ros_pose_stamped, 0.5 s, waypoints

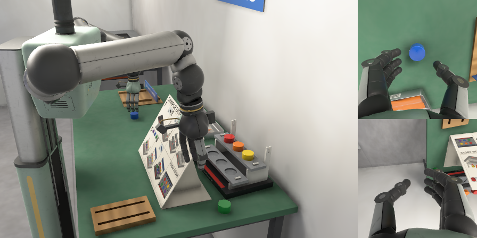R 498 -368 1132, 13 4 -99, -31 95 0, 29, tips 0 -24 145, 23 23 147, 0 22 147, -23 22 147. L 183 550 893, 0 0 -100, 8 100 0, 70, tips 0 45 145, 23 -42 147, 0 -43 147, -23 -43 146. Base. Camera 466 -1142 1617, -2 90 -43, 100 3 1
right_pose: {position: {x: 0.4985, y: -0.3676, z: 1.1320}, orientation: {x: -0.155, y: 0.986, z: 0.010, w: 0.067}}
right_gripper: {position: 0.0287}
right_thumb: {thumb_x: 0.0000, thumb_y: -0.0242, thumb_z: 0.1451}
right_index: {index_x: 0.0230, index_y: 0.0226, index_z: 0.1466}
right_middle: {middle_x: 0.0000, middle_y: 0.0223, middle_z: 0.1466}
right_ring: {ring_x: -0.0230, ring_y: 0.0225, ring_z: 0.1467}
left_pose: {position: {x: 0.1833, y: 0.5495, z: 0.8933}, orientation: {x: 0.042, y: 0.999, z: 0.001, w: 0.002}}
left_gripper: {position: 0.0696}
left_thumb: {thumb_x: 0.0000, thumb_y: 0.0446, thumb_z: 0.1448}
left_index: {index_x: 0.0230, index_y: -0.0425, index_z: 0.1467}
left_middle: {middle_x: 0.0000, middle_y: -0.0427, middle_z: 0.1470}
left_ring: {ring_x: -0.0230, ring_y: -0.0427, ring_z: 0.1464}
base: {forward: 0.0000, left: 0.0000, turn_left: 0.000}

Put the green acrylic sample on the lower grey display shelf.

right_pose: {position: {x: 0.4985, y: -0.3679, z: 1.1319}, orientation: {x: -0.154, y: 0.986, z: 0.010, w: 0.067}}
right_gripper: {position: 0.0295}
right_thumb: {thumb_x: 0.0000, thumb_y: -0.0246, thumb_z: 0.1450}
right_index: {index_x: 0.0230, index_y: 0.0228, index_z: 0.1466}
right_middle: {middle_x: 0.0000, middle_y: 0.0222, middle_z: 0.1465}
right_ring: {ring_x: -0.0230, ring_y: 0.0226, ring_z: 0.1466}
left_pose: {position: {x: 0.1750, y: 0.5546, z: 0.8915}, orientation: {x: 0.041, y: 0.999, z: 0.001, w: 0.002}}
left_gripper: {position: 0.0702}
left_thumb: {thumb_x: 0.0000, thumb_y: 0.0450, thumb_z: 0.1447}
left_index: {index_x: 0.0230, index_y: -0.0428, index_z: 0.1467}
left_middle: {middle_x: 0.0000, middle_y: -0.0430, middle_z: 0.1470}
